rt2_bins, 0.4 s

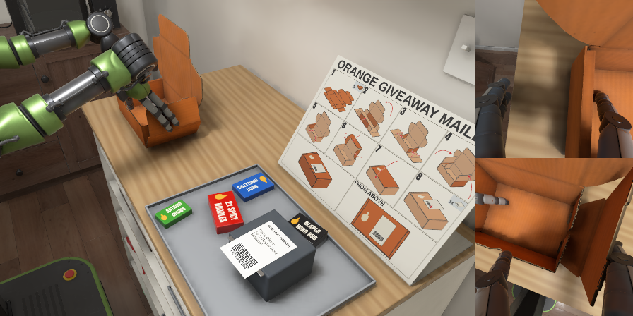R 490 -60 92, 33 17 -93, 40 -92 -3, 126, tips 0 -75 146, 12 80 145, -12 74 147. L 559 183 23, 40 8 -91, 0 -100 -9, 126, tips 0 75 146, 12 -74 147, -12 -74 146. Base. Camera 235 -916 624, 41 67 -62, 85 -52 1

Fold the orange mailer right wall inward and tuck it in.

0 118 135 130 130 121 142 0 128 128 128 128 124 129 128 128 128 128 128 128 128 128 128 0 128 128 128 128 128 128 128 128 128 128 128 128
